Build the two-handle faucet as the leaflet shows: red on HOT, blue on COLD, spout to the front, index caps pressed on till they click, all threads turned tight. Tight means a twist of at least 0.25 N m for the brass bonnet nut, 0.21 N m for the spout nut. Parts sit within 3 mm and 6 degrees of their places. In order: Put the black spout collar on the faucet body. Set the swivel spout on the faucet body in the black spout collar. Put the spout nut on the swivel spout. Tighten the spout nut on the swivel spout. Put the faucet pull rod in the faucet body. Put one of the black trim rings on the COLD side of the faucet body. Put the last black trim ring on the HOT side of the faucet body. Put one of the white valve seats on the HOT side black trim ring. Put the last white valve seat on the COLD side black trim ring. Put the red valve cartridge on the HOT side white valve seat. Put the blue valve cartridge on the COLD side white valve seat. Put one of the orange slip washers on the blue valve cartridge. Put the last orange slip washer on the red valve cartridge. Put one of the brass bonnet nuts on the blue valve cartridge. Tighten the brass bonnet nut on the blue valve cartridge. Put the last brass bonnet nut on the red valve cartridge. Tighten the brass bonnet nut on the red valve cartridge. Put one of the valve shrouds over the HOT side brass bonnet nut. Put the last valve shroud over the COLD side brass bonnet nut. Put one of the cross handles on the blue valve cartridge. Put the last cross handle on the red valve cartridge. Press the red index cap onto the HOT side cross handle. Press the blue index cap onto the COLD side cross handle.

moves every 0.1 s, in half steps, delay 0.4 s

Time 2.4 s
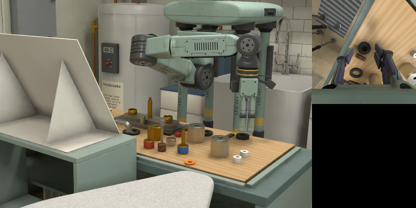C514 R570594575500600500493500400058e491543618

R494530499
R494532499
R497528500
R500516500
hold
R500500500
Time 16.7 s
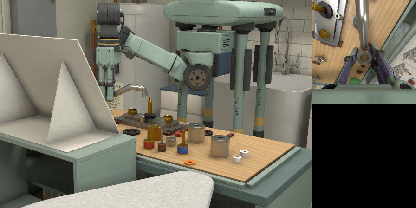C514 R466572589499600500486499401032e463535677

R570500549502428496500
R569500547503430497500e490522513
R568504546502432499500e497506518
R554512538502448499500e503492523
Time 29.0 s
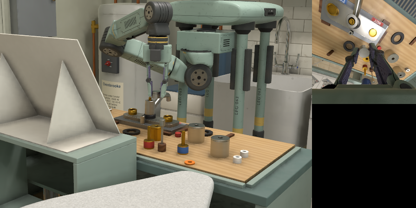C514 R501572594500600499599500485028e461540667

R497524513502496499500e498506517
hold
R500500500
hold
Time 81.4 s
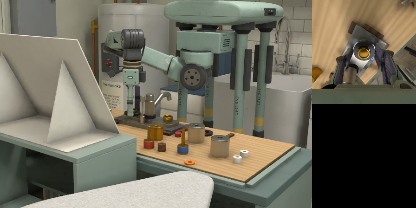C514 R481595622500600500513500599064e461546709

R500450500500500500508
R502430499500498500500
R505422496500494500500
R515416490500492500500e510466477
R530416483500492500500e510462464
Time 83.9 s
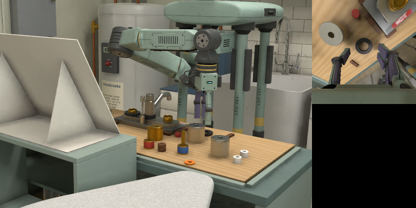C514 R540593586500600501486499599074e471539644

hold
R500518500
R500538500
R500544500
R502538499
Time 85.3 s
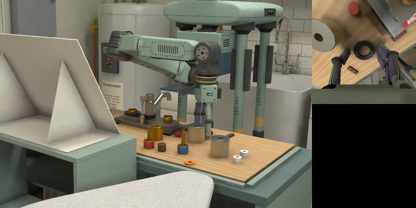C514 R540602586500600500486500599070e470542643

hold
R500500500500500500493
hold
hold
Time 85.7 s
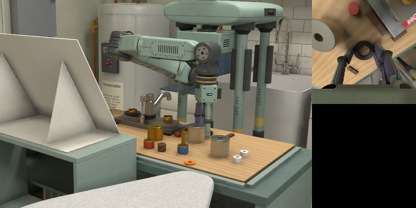C514 R540602586500600500486500599056e470542643

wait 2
R498476501500502500500
R494450502500506500500
R478434510500512500500e496478527
R458436518500516500500
R434450530500518500500
R419468537503518500500
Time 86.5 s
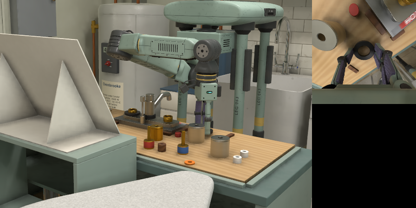C514 R540598586500600500487500599056e470541643

R409484540503520500500
R412496538501520502500e470516581
R434510530500514500500
R458518518500508500500
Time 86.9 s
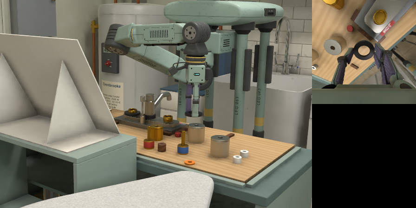C514 R527586592500600499501501600056e466537657

R479514509501504502500
R493506503
hold
hold
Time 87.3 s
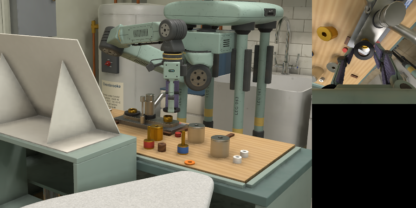C514 R513586598501600499511500599056e461540670

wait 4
R500504500
R500508500
R500510500
R500510500
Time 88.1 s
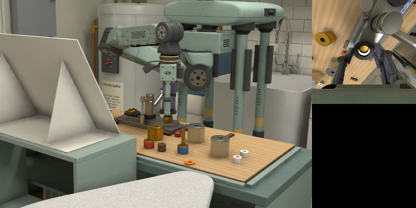C514 R511588599500600500512500599056e460541672

R502510499
R502512499
R501512502
R501512502
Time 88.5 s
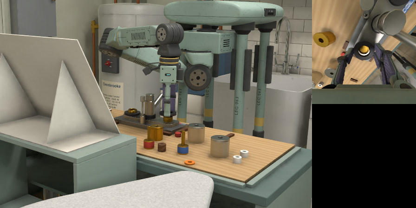C514 R511590599500600500512500599056e460542672

R500510500
R500510500
R500512500
R500510500
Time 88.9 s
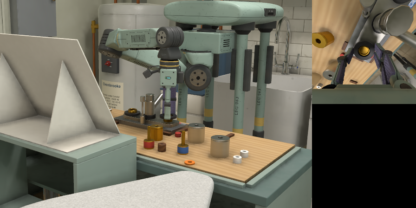C514 R512592599500600500512500599056e460542672

R499506498
R500504500
R500502500
hold
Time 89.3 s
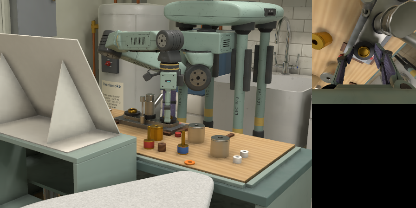C514 R512595599500600500512500599056e459543672

hold
R500502500500500500510
hold
hold
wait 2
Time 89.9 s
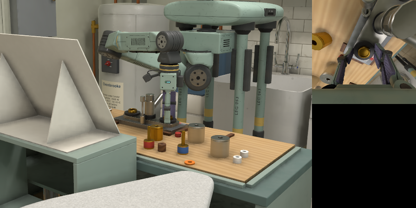C514 R512595599500600500512500599056e459544672

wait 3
R502476499
R505452493500500500473
R518446475500498500500
R533456455500494500500e522478441
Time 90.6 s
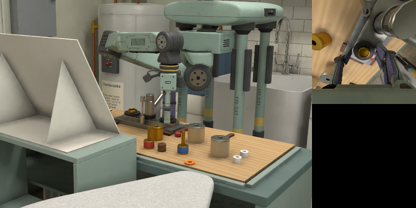C514 R512595599500600500512500599066e459544672

R550474434500492500500e529484418
R558490422500492500500e536488404
R561498417500490500500
R561500417498490501500
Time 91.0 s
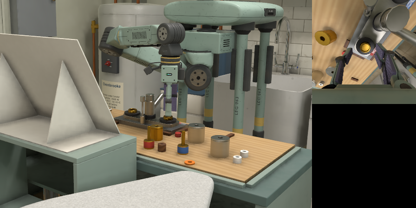C514 R514586595500600500511500599055e463539666

R563502416498490501500
R563502419497492500500
R563500419497492500500
R563500416497490500500
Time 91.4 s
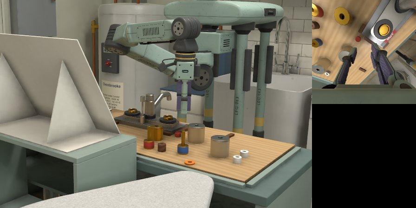C514 R526584578500600501504499600039e472536645

R560502415497490500500e570514421
R560502415497492500500
R561502417498492501500
R563504419498490501500
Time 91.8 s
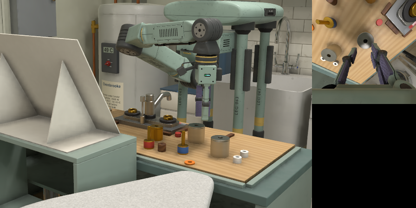C514 R540584561500600501498499600039e485536627

R553520429497492500500
R540536442497494500500
R524546463497494500500
R510546484
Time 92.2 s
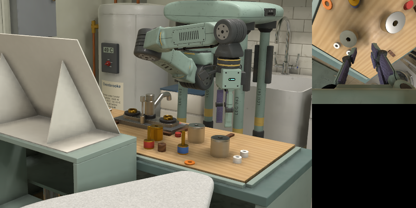C514 R554584543500600501491499600039e503539612

R500530497
hold
hold
hold
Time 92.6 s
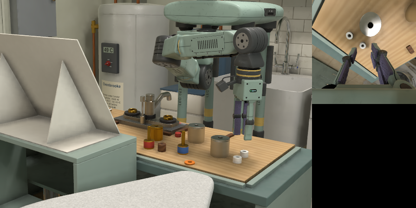C514 R561590533500600501486499599039e511543606

hold
hold
hold
R500516500
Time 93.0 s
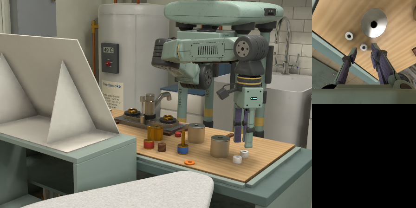C514 R561593532500600500486500599039e510545606

R502530499
R500532497
R500526500
R498516501
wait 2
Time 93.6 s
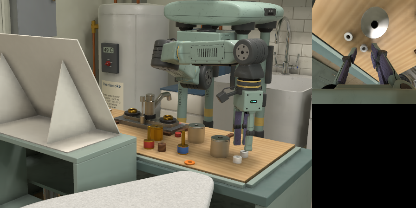C514 R561597532500600500486500599039e509546605

R500498500500500500473
hold
hold
hold
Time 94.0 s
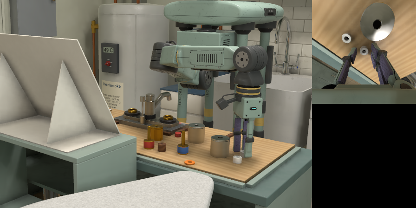C514 R561600532500600500486500599039e509548605

hold
hold
hold
hold
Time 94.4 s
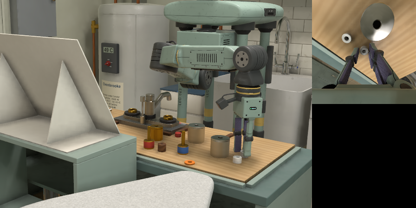C514 R561600532500600500486500599021e509548605

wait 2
R500476500
R498450504
R492428512
R483426524
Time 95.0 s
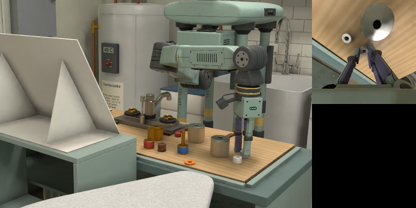C514 R561600532500600500486500599020e509548605

R467442545
R452464565
R441484576
R437494581e418494561
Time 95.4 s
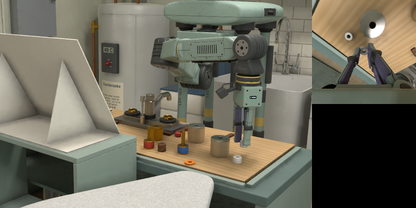C514 R561591533500600500486500599020e509543607

R439500580
R439502583
R440502582
R437500581
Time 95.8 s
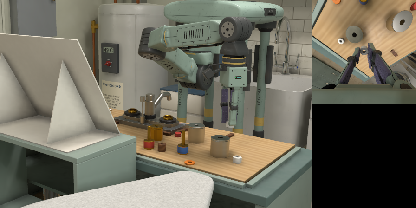C514 R549582548500600499486501599020e492537620

R437500581
R437502584e444510581
R439504583e447514584
R437506581e454514586
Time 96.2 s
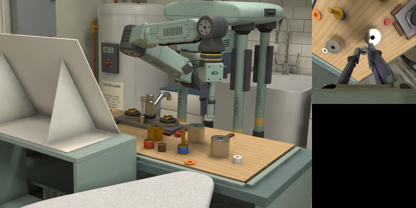C514 R538582563500600499486501599020e481536632

R440506579e461516585
R445510575e464524583
R455516559
R470522539
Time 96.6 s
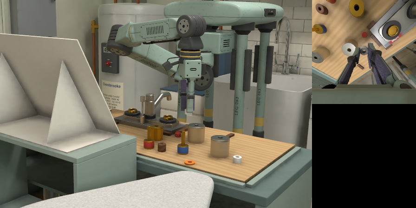C514 R525582581500600499486501599020e468537650

R487516518
hold
R500502500
hold
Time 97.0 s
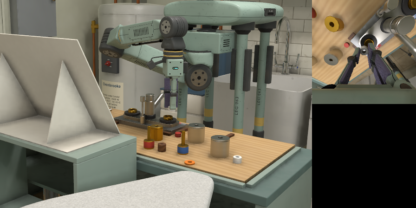C514 R513584597500600499486501599020e460543670

hold
hold
hold
hold
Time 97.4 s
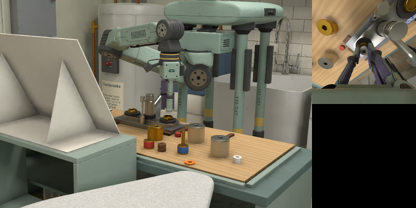C514 R512586599500600500486500599020e460543670

R498504501
R498508501
R498510501
R500510500
R500510500
R500510500
R500510500
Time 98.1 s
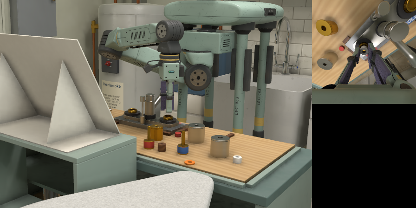C514 R511587599500600500486500599020e459544671

R499508498
R499504498
hold
hold
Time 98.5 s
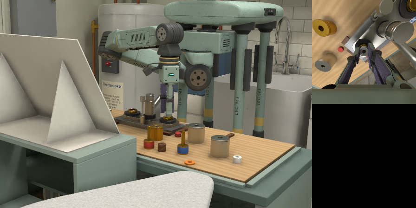C514 R511589599500600500486500599020e459545671

R500502500500500500510
hold
hold
hold
hold
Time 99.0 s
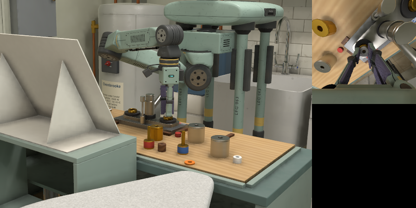C514 R511590599500600500486500599020e459545671

hold
R503474495500500500508
R509452482500498500500
R525458454500496500500
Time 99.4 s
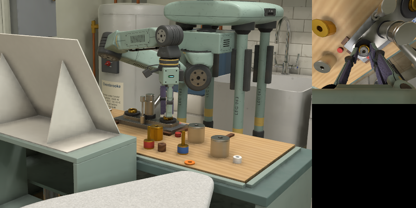C514 R511590599500600500486500599030e459545671

R539478427500494500500
R551492410500492500500e536488401
R553498406498492501500e544494398
R553502403498494501500e549496401
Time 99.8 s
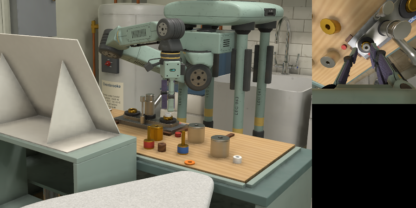C514 R514583594500600500485500599039e462541666

R553504400498494501500
R553504403497492500500
R553504403497492500500
R553502403497492500500
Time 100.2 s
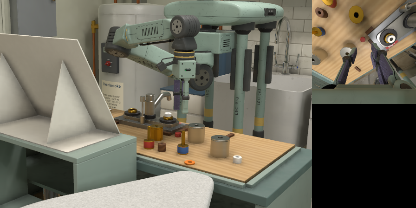C514 R525582574500600501479499598038e471539644

R553502403497492500500
R553504403497492500500
R555506402498494501500
R552506402498494501500
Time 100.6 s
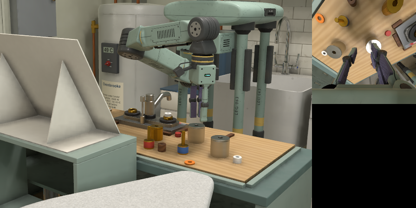C514 R536583554500600501474499597038e485539625

R550506409497494500500
R539512425497494500500
R528518446
R513514472
